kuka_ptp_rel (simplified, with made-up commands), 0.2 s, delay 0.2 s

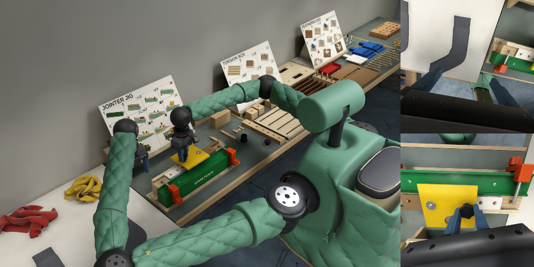R joints 89 16 -86 103 90 -94 -107, 671 140 151, -1 0 -100, -25 97 0, 28. L joints 105 77 -88 121 101 -102 45, 599 450 273, 0 0 -100, 0 -100 0, 110. Torso joints 631. Base. Camera -410 1044 1264, 60 -56 -58, -70 -72 -3

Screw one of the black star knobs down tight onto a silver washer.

R: PTP_REL {A1 0.55, A2 -0.04, A3 -0.51, A4 -0.03, A5 0.33, A6 0.29, A7 23.79}
R: GRIP(14.2)
L: PTP_REL {A1 0.06, A2 -0.03, A3 0.04, A4 -0.03, A5 0.07, A6 -0.08, A7 0.02}
SET_torso({t1 -1.0})
